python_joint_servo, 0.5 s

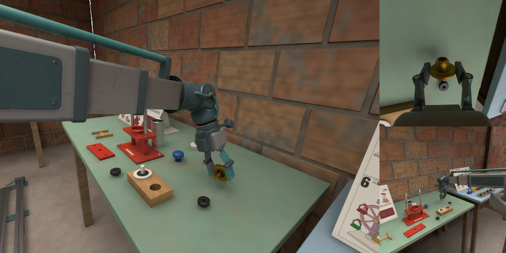R joints 42 81 78 78 -18 -71 7, 486 -488 61, -7 -34 -94, -70 -65 29, 54. Torso joints 639. Base. Camera 1 -374 353, 95 -3 -30, -2 -100 5
arm.servo_j([0.739, 1.418, 0.078, 0.078, -0.319, -1.244, 0.126])
arm.gripper.move(0.054)
torso.move(0.639)
base.move(0.000, 0.000, 0.000)

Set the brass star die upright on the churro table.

arm.servo_j([0.736, 1.438, 0.097, 0.097, -0.314, -1.414, -0.028])
arm.gripper.move(0.045)
